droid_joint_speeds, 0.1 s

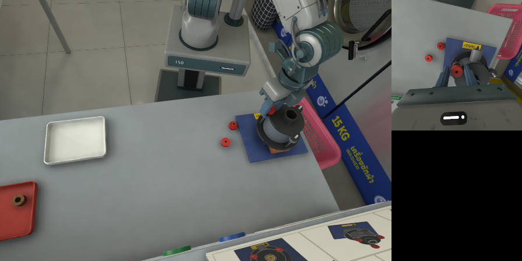R joints 7 21 41 103 -15 62 -172, 484 205 956, 0 1 -100, -52 86 1, 35. Torso joints 416. Camera 844 -38 1463, -46 7 -88, -6 99 11

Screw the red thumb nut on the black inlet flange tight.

[0.00, -0.01, 0.00, 0.01, -0.01, -0.01, -0.01, 1.00, 0.000]
